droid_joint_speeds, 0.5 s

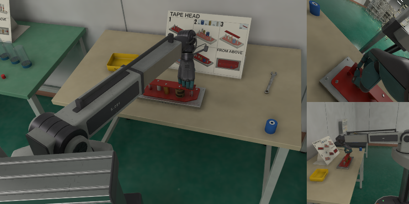R joints 36 83 256 -18 -113 149, 537 -437 81, 4 -3 -100, -99 12 -4, 0, tips 18 36 104, 19 59 103, 6 36 86, -9 31 78, -18 32 69. Torso joints 693. Base. Camera -508 -346 1058, 70 6 -71, -1 -100 -10

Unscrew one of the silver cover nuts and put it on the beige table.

[-0.11, -0.04, -0.183, -0.60, 0.92, -1.75, 1.00, -0.001, 0.006, -0.001, 0.001, -0.006, -0.003, 0.000, -0.004, -0.010, 0.000, -0.002, -0.008, 0.001, -0.002, -0.009, 0.000, 0.000, 0.000, 0.000]
